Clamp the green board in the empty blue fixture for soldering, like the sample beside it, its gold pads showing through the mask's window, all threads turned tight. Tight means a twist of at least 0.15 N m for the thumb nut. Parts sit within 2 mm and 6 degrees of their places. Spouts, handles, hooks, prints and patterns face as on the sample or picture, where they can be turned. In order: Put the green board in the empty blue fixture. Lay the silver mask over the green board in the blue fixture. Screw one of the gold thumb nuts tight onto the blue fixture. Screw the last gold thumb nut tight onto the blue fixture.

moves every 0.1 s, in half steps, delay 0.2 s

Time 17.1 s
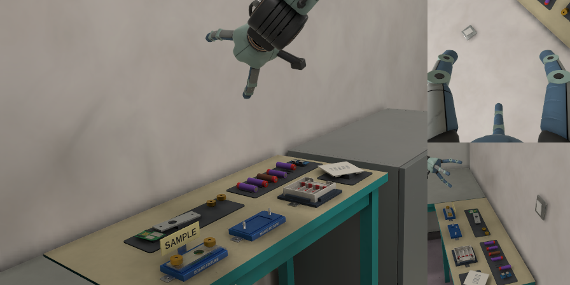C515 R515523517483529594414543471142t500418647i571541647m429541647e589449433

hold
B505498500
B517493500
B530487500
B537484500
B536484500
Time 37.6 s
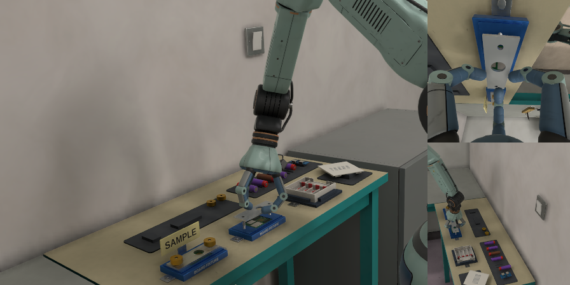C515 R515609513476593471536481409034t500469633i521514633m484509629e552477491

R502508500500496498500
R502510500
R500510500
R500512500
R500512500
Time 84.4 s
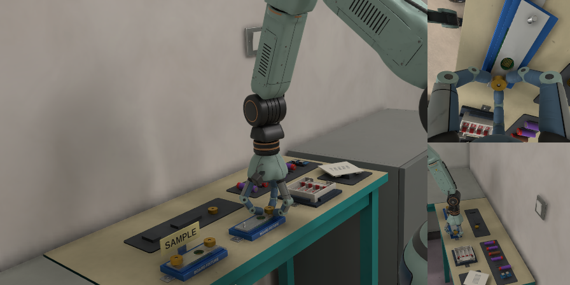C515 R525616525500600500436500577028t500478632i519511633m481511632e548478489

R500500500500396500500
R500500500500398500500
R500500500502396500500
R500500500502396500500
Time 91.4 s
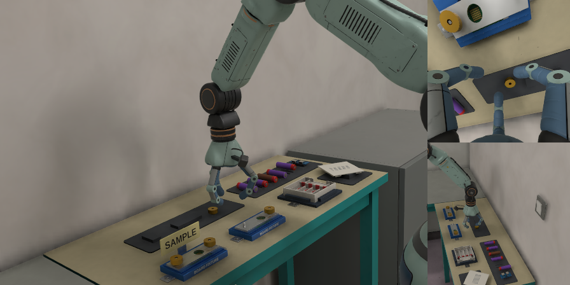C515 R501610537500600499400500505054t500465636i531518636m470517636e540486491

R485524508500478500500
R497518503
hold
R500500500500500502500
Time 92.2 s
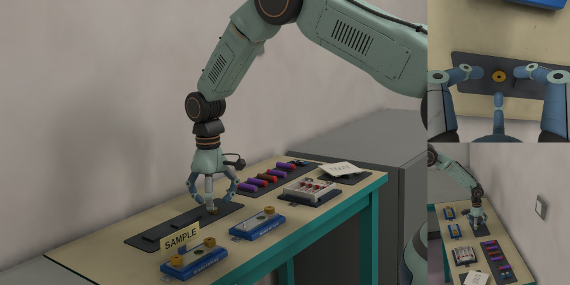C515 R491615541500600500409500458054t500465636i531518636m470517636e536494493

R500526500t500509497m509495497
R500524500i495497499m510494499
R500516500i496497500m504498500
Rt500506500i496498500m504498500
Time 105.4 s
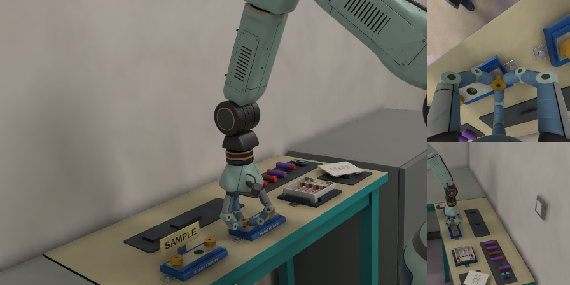C515 R509615508500600500406500533019t500482631i516508632m485509631e541477479

R500500500500606500500
R500500500500606500500
R500498500500608500500
R500500500498608500500
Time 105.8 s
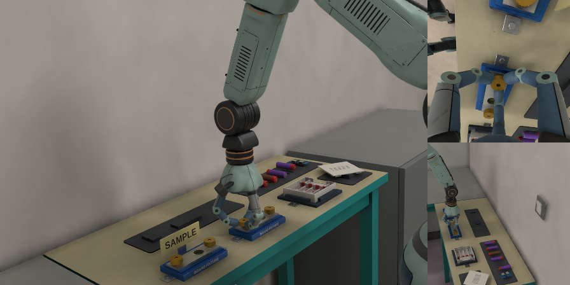C515 R509616508500600500459500591019t500482631i515508632m485509631e541477479

R500500500498608500500i494498497m505497497
R500498500500608500500
R500500500500606500500
R500500500500606500500
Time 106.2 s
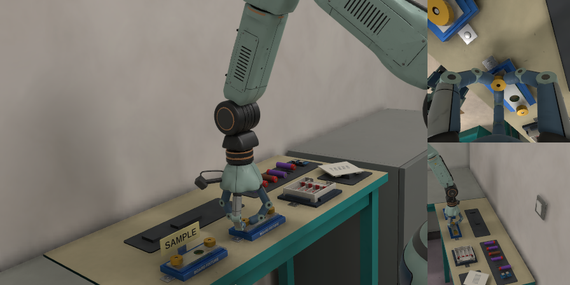C515 R509616508500600499539501592019t500482631i515509632m485509631e541477479

R500500500500606500500i495497497
R500500500500608500500
R500500500500608500500
R500500500500606500500
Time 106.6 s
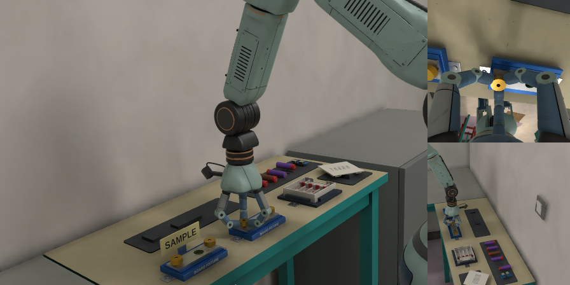C515 R509616508500600500594500535019t500482631i515508632m485509631e541477479

R498500500500588500500
R498500500500568500500
R500500500500540500500i494498497
hold
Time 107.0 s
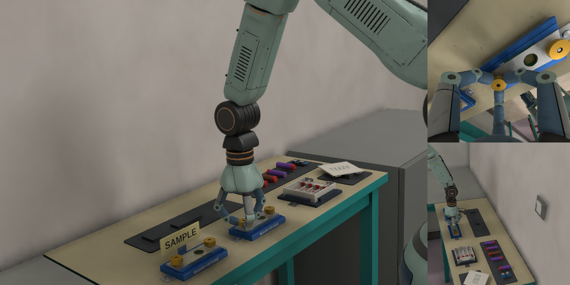C515 R509616508500600500592500461019t500483631i516508632m485509631e541477479

Rt500502499i495499497m504497497
Rt500501499i497499498m503498498
Rt500501500i497499499m502498499
R498500500500496500500t500501500i499500500m501499500
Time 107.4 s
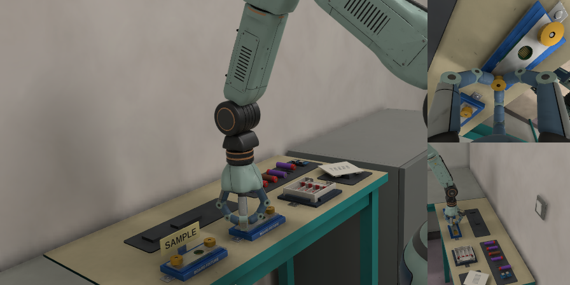C515 R509616508500600500584500445019t500482631i515508632m485509631e541477479

R498500500500486500500t500499500i501500500m499500500
R500500500500460500500t500497500i502501500m498501500
R500500500500432500500m498501500
R500500500500412500500i502501500
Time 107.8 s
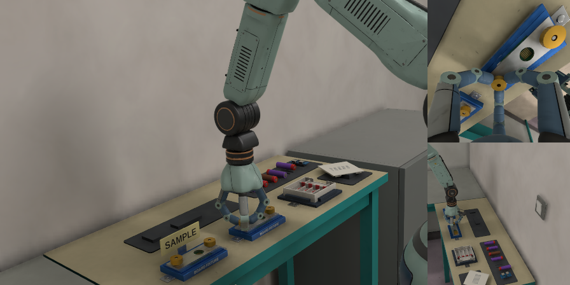C515 R509616508500600500586500449021t500482632i516509632m484510632e541477479

R500500500500400500500
R500500500500394500500
R500500500500394500500t500499500
R500500500502392500500m499501500
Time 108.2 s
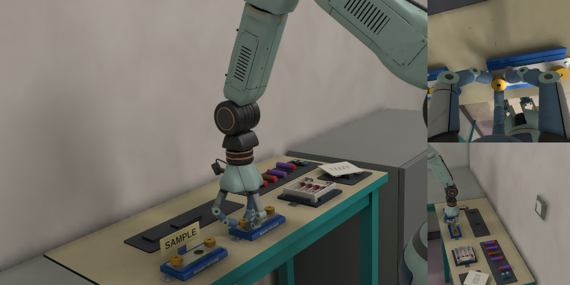C515 R509615508500600500599500511025t500479632i518510632m482511632e541477479

R500500500502392500500i501501500
R500500500500394500500t500499501
R500500500500394500500m499500501
R500500500500392500500
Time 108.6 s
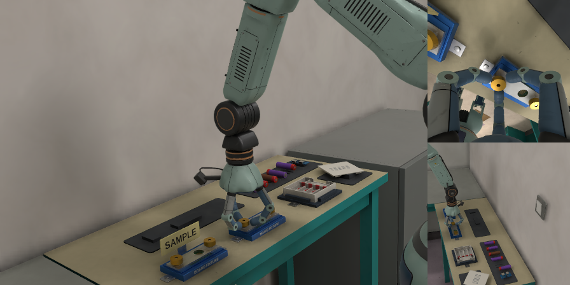C515 R509615508500600500552500586027t500479632i519511632m482511632e541477479

R500500500500394500500
R500500500500394500500
R500500500502394500500
R500500500502392500500
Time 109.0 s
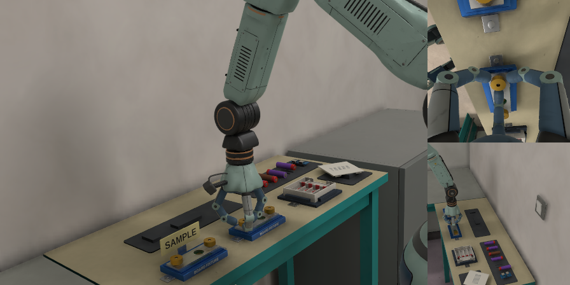C515 R509615508500600500473500596029t500478633i520511632m481511633e541477479

R500500500500392500500
R500500500500392500500
R500500500502394500500
R500500500502392500500
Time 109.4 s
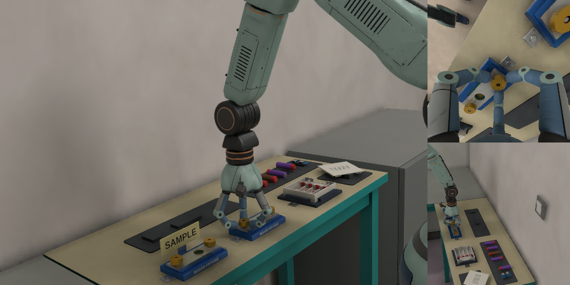C515 R509615508500600500416500555029t500478633i520511632m481511633e541477479

R500500500500394500500
R500500500500392500500
R500500500502392500500
R500500500502394500500
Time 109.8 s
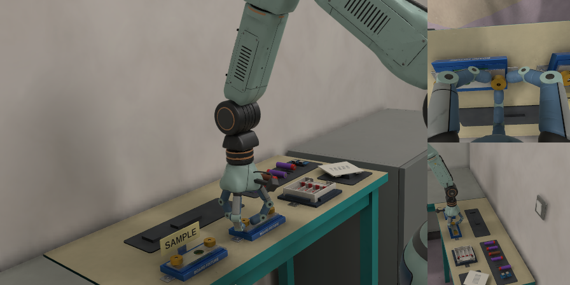C515 R509615508500600500403499477029t500478633i520511632m481511633e541477479

R500500500502392500500
R500500500502392500500
R500500500500392500500
R500500500500392500500
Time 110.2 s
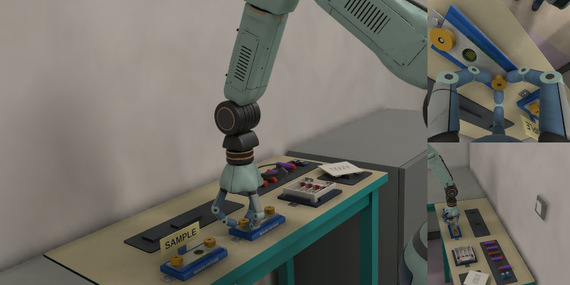C515 R509615508500600500460500408029t500478633i520511632m481511633e541477479

R500500500502396500500
R500500500502412500500
R500500500500432500500
R500500500500462500500
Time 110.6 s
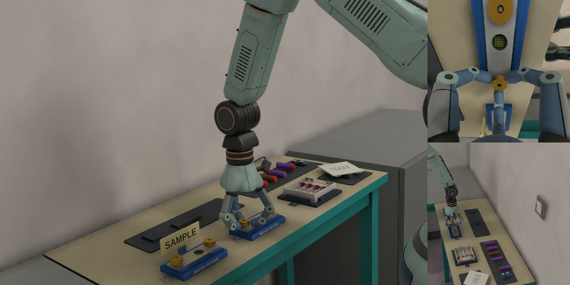C515 R509615508500600500537500407029t500478633i520511632m481511633e541477479

hold
R500500500500498500500
hold
hold
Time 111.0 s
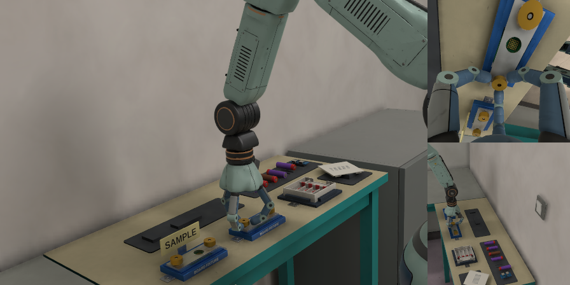C515 R509615508500600500559500419029t500478633i520511632m481511633e541477479

R502500500500506500500t500505500i496498500m505497500
R502500500500516500500
R500500500500540500500t500505500i496498500
R500500500500568500500t500499500i499500500m501499499
R500500500500588500500t500501498i498499498m503498497
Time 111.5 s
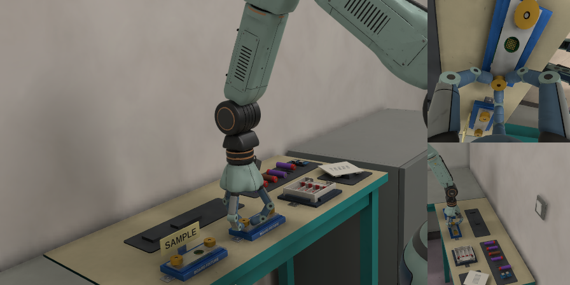C515 R509615508500600500554500416022t500481633i517510632m483510633e541477479

R500500500498602500500t500503498i495497497m506496496
R500500500498606500500t500504498i495497497m506496496
R500500500500608500500t500504498i494498497m506496496
R500500500500606500500
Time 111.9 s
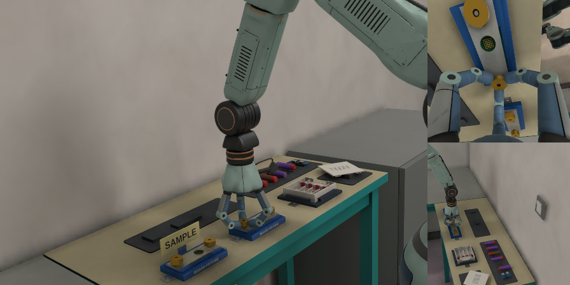C515 R509616508500600500494500400020t500482632i516509632m485509632e541477479

R500500500498608500500
R500500500498608500500
R500498500498608500500i494498497
R500498500500608500500m506495496
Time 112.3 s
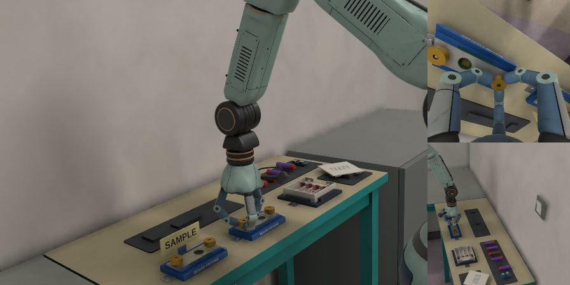C515 R509616508500600500430500428019t500482632i516508632m485509632e541477479

R500500500500606500500
R500500500498606500500
R500498500498608500500
R500498500498608500500
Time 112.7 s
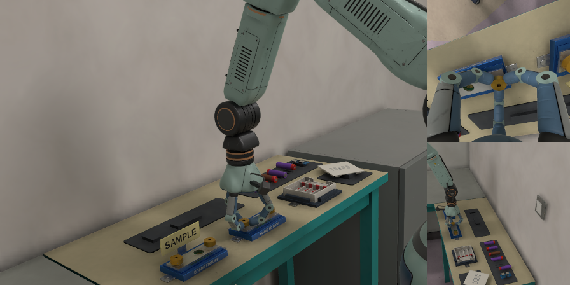C515 R509616508500600500400500502019t500483632i516508632m486509632e541477479

R500500500500608500500
R500500500500608500500
R500498500498606500500
R500500500498608500500
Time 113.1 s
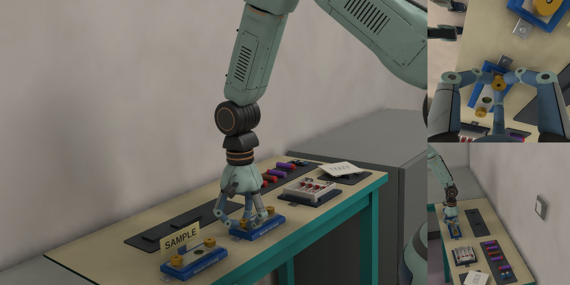C515 R509616508500600500442500581019t500482632i516508632m485509632e541477479

R500500500500608500500
R500498500500608500500
R500500500500606500500
R500500500500606500500
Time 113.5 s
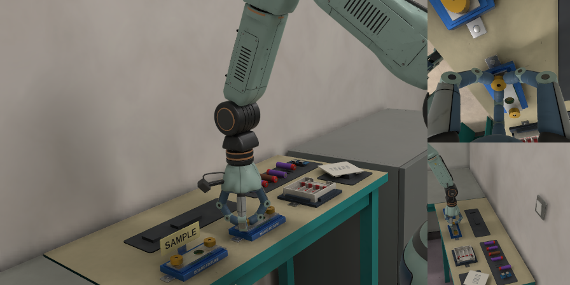C515 R509616508500600500520500598019t500482632i516508632m485509632e541477479

R500498500500606500500
R500498500500608500500
R500500500500608500500
R500500500498608500500i494499497m506496496
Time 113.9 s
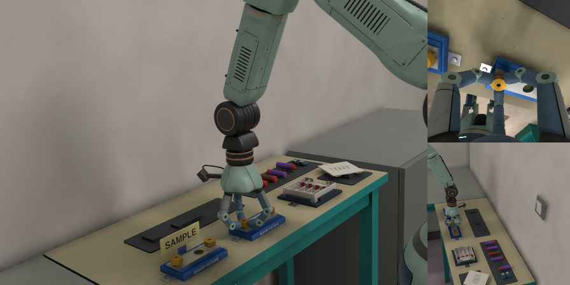C515 R509616508500600500584500554019t500482632i516508632m485509632e541477479

R500498500499604502500
R500500500500590500500
R500500500500570500500
R500498500500540500500
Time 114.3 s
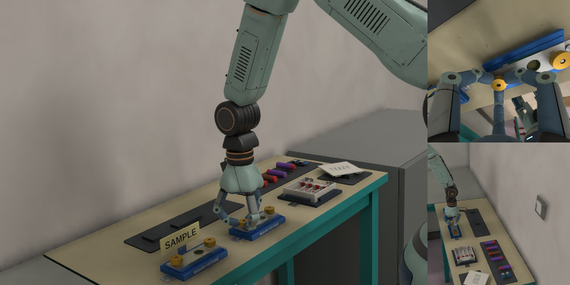C515 R509616508500600499599500485019t500482632i515508632m485509632e541477479

Rt500502498i495500497m505497496
Rt500502499i496500498m504497498
hold
Rt500501499i497500498m503498498
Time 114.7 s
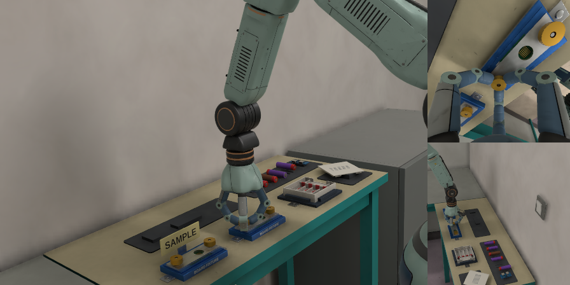C515 R509616508500600500584500445019t500482632i515508632m485509632e541477479

R500500500500496500500t500501499i499500499m501499499
R500500500500486500500t500499500i501500500m499500500
R500500500500460500500t500497500i503501500m497502500
R500500500500434500500t500497500i503502500
R500500500502412500500
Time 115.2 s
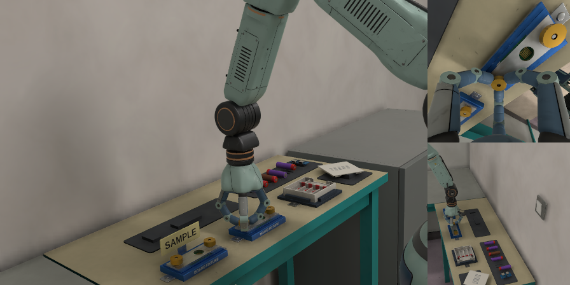C515 R509616508500600500586500449021t500482632i516509632m484509633e541477479

R500500500502398500500i501501500m499501500
R500500500500394500500t500499500m499501500
R500500500500392500500i500500501m499500500
R500500500502392500500m499500500
